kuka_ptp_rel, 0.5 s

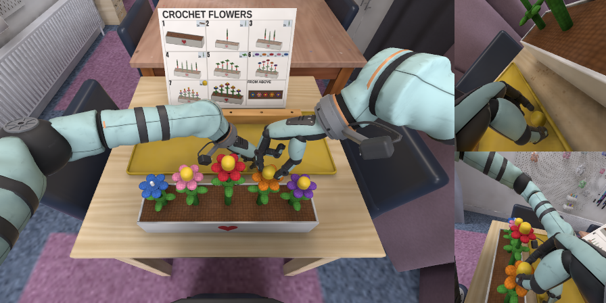R joints 68 66 -38 129 121 -74 43, 389 -74 944, -34 22 -91, 50 86 2, 9, tips 13 24 104, 13 53 105, 5 37 55. L joints 85 34 -79 83 111 -52 -17, 513 -48 753, -1 0 -100, 0 100 0, 19, tips 13 -17 104, 13 -62 105, 5 -36 63. Torso joints 153. Base. Head 0 40. Camera 206 -1 1253, 58 0 -81, 0 -100 0

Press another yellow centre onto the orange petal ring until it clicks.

R: PTP_REL {A1 -1.15, A2 -0.28, A3 -0.33, A4 -0.02, A5 -1.16, A6 0.50, A7 -0.74}
R: GRIP(0.0)
R: SET_thumb({thumb_x -1.7, thumb_y -0.5, thumb_z 0.7})
L: PTP_REL {A1 -0.45, A2 -0.44, A3 -0.01, A4 -0.69, A5 -0.15, A6 0.17, A7 -0.57}
L: GRIP(18.9)
